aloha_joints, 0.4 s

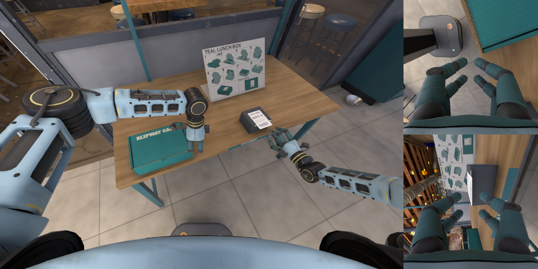R joints 47 69 -101 84 -103 -45 -2, 535 -344 865, 91 39 -14, -12 -5 -99, 31, tips 19 -24 131, 19 23 132, -19 23 131, -19 -23 131. L joints 87 18 -103 89 94 -78 -112, 433 21 914, -13 1 -99, 99 -4 -13, 11, tips 19 14 131, 19 -13 131, -19 -14 131, -19 14 131. Torso joints 743. Base. Head 0 54. Camera 127 -2 1433, 58 0 -81, 0 -100 0
[1.513, 0.305, -1.798, 1.547, 1.638, -1.369, -1.953, 0.10, 0.019, 0.014, 0.131, 0.019, -0.013, 0.131, -0.019, -0.014, 0.131, -0.019, 0.014, 0.131, 0.817, 1.198, -1.770, 1.472, -1.795, -0.779, -0.040, 0.27, 0.019, -0.024, 0.131, 0.019, 0.023, 0.132, -0.019, 0.023, 0.131, -0.019, -0.023, 0.131, 0.743, 0.000, 0.000, 0.000, 0.000, 0.948]

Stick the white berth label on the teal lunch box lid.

[1.513, 0.305, -1.798, 1.545, 1.639, -1.370, -1.954, 0.10, 0.019, 0.014, 0.131, 0.019, -0.014, 0.131, -0.019, -0.014, 0.131, -0.019, 0.014, 0.131, 0.819, 1.170, -1.759, 1.448, -1.773, -0.764, -0.053, 0.20, 0.019, -0.018, 0.131, 0.019, 0.017, 0.132, -0.019, 0.019, 0.132, -0.019, -0.017, 0.131, 0.743, 0.000, 0.000, 0.000, 0.001, 0.948]
